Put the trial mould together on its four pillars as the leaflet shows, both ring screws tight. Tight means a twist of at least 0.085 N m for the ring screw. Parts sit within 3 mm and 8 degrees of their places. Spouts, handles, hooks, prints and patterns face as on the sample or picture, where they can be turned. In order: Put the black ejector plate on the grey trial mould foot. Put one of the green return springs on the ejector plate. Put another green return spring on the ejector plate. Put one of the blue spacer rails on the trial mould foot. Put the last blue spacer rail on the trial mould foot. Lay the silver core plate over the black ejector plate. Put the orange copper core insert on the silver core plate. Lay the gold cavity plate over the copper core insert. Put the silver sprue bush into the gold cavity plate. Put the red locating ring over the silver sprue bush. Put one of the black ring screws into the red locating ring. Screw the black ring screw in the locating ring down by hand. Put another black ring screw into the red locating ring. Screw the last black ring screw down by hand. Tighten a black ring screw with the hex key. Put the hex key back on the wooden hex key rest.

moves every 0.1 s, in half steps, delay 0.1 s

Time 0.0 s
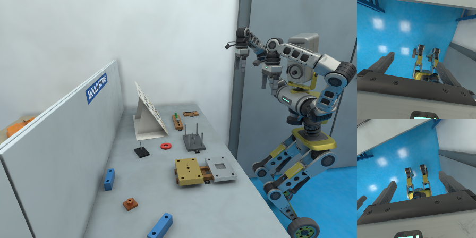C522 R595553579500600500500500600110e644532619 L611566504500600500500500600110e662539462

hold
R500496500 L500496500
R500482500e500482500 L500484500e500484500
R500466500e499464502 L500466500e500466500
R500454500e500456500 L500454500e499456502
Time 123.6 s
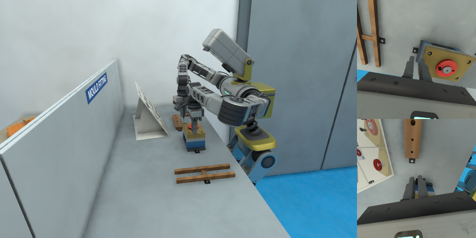C522 R506611540499600500590500544009e512541613 L518610480501600500487500599014e544559416

R531460409498482500500e490476416 L523484396
R531462409500482500500e494478414 L524484398
R530474415500484500500e498486417 L522486404
R526490429500486500500e498494429 L518488414
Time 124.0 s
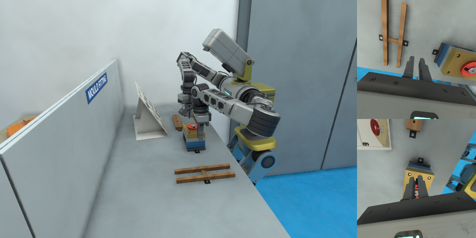C522 R513603521499600500583500555009e510535594 L523607458500600500487500599014e566563404

R516506458498490500500e498502457 L513490435
R504518484 L510494459
R498518498498498500500 L505498480
R500510500
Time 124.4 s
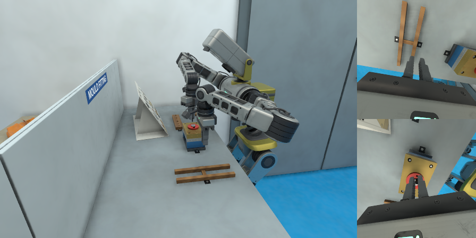C522 R516605513500600499580501560009e509535584 L526605445500600500487500599014e579567401

R500504500
R500502500
hold
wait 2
R500506500
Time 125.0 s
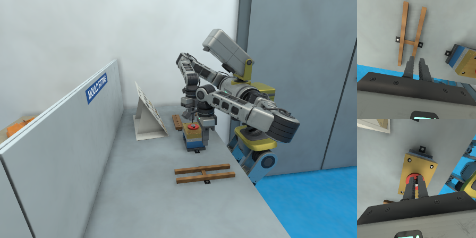C522 R516606513500600499580501560009e509536583 L526605445501600500487500599014e580567401

R500510500
R500510500502500500500
R500510502
R500512500
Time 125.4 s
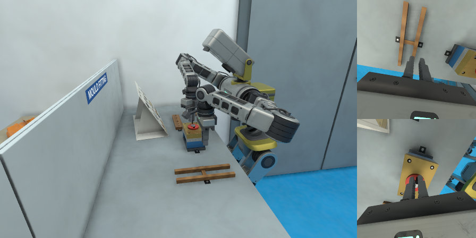C522 R516607513499600500580500560009e508537583 L526605445501600500487500599014e580567401

R500512500
R500512500
R500512500
R500510500
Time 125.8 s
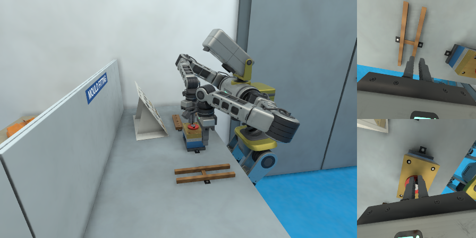C522 R516610513500600500580500560009e508538582 L526605445501600500487500599014e580567401

R500508500
R500506500
hold
hold
R500504500500520500500
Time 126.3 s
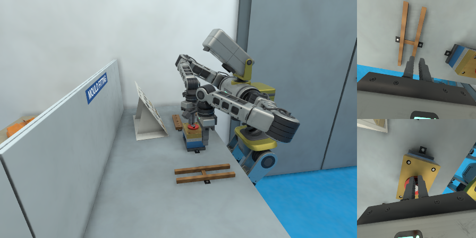C522 R516611513499600500580500560009e508538582 L526605445500600500487500599014e580567401

R502504502500544500500
R504504503500570500500
R504504501500584500500e517472492
R504504501500576500500
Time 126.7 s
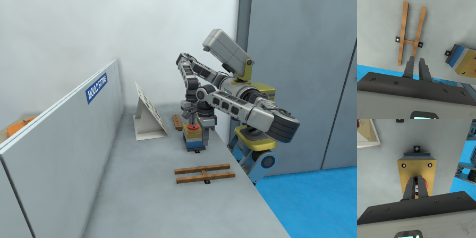C522 R516611513500600500596500526009e509536582 L526605445501600500487500599014e580567401

R502504500500558500510
R502504500500532500506
hold
hold
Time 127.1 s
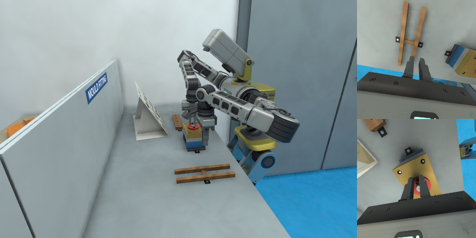C522 R517612513500600500600500492015e511532581 L526605445501600500487500599014e580567401

R500496500 L500498502
R500480502500502500500 L496500516
R499466508498506500500 L493500533
R498472540494516499500 L490500559
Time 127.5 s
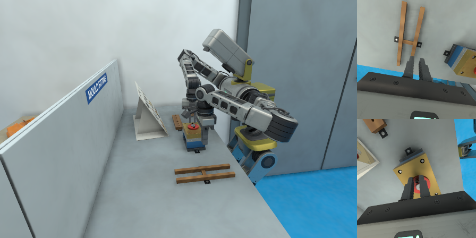C522 R517609513500600500600500491015e512532581 L525605447500600500487500599014e578567401

R500488575490528497500 L487500581e431474519
R501504597486534496500 L483500595e417468529
R501516605487536494500 L482500598e412468536
R501520607487536494500 L482500598e408470548
